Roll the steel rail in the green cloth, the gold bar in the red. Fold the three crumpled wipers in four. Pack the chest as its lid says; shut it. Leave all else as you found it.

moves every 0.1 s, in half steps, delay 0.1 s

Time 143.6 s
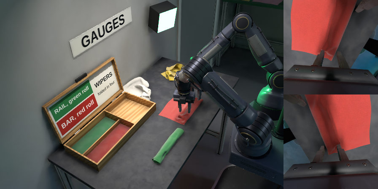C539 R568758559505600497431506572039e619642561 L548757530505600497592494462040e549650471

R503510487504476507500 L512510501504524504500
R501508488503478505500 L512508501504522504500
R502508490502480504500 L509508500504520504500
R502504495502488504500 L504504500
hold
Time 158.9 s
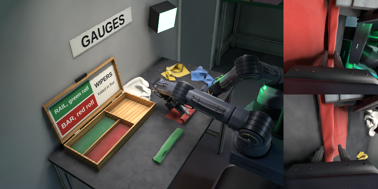C539 R568764556449579534435439545045e604659484 L551764529565562456551421466018e539692490

hold
hold
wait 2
R506498495 L509498496
R513496491 L513498491
R516496487 L519498488
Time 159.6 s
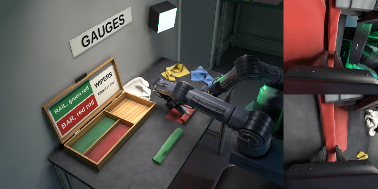C539 R569764555449579534435439545028e604659484 L552764529565561456551421466018e539692490

R516498487 L521498487
R517498489 L519498488
R515498490 L517498489500502500510
R510498493 L511498495500502500508
hold
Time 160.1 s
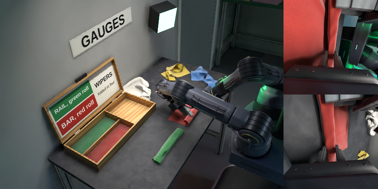C539 R573764553449579534435439545028e606659480 L556764526565562456551421465018e538688487

hold
L500498500
R503498501499500498500 L494490505501500502500
R503498501497500495500 L483482511503500505513
R500504500491502487500 L479476515508500512500
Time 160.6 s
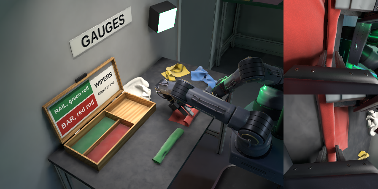C539 R573764552450580534434439545028e607659480 L556763527565562455551421465026e538688488

R500508500486502480500 L480476514513500518500
R500510500481500476500 L487480511516500523500
R500510500480498474500 L494484505517500525500
R500506500484500477500 L498488501514500524500
R501504502487500479500 L504494498513500521500
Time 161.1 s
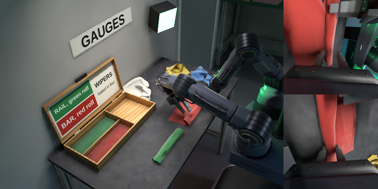C539 R573766552464590525426456551028e608642508 L551758530555575462562434458039e539677484

R497502504487500479500 L504496498514500520500
R496502506484500477500 L504494498515500521500
R497502504480500474500 L505492497518500527500
R499502498479500470500 L507494496521500528500
R500502496478500469500 L504494496521500530500
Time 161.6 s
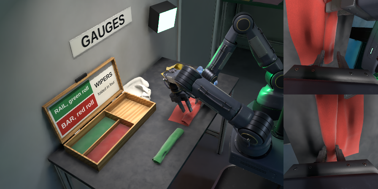C539 R572767554486599511419483556027e618641556 L552757529535590475575457449039e542663477

R499502498476500470500 L504496496521500532500
R499498498476500470500 L504496496520500530500e526454476
R499496498478500469500 L506496495520500530500
R499496498478500469500 L506496495522500531500
R498496501478500469500 L506498495522500531500
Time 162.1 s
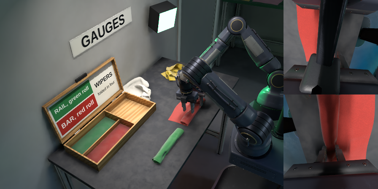C539 R571767554515598490419518556027e616653571 L553756529508599494582490444039e549649470

R498496501480500470500 L504500496520500530500
R498496501480498470500 L505500497520500530500
R498496501480500470500 L505500497520500530500
R498496501481500471500 L504500496519500529500
R498496501481500471500 L503500496520500526500
